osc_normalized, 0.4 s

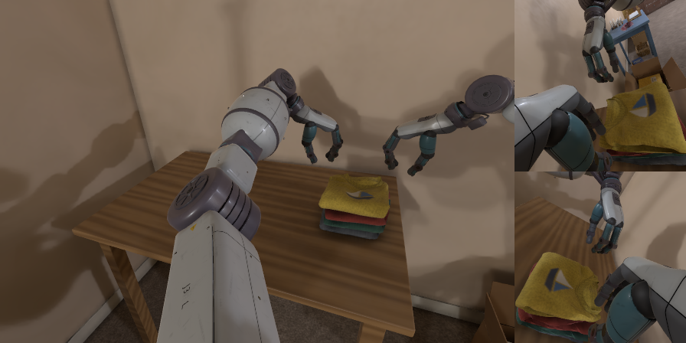R 942 -53 183, 6 9 -99, 56 83 10, 31, tips 21 32 153, 30 84 154, 6 83 154. L 988 167 188, 2 -9 -100, -23 97 -9, 30, tips 21 -33 153, 30 -83 155, 6 -84 154. Base. Camera 220 237 551, 87 15 -48, 15 -99 -5

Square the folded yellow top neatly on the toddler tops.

[-0.017, -0.017, 0.024, -0.026, 0.028, -0.200, 0.48, 0.000, 0.000, 0.000, 0.000, 0.000, 0.000, 0.000, 0.000, 0.000, 0.002, 0.020, 0.021, 0.018, 0.005, 0.144, 0.49, 0.000, 0.000, 0.000, 0.000, 0.000, 0.000, 0.000, 0.000, 0.000, 0.000, 0.000, 0.000]
